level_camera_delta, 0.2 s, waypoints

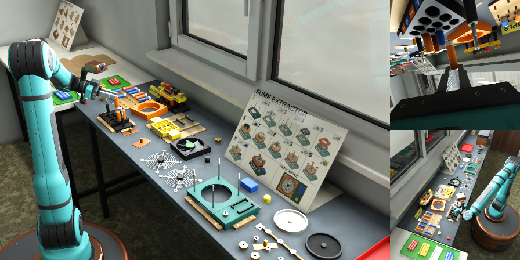R -381 768 1678, 94 33 0, 0 0 100, 17. Base. Camera 894, -1 49 87, 100 2 0

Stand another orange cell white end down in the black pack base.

R501520500500500500483 B500500500
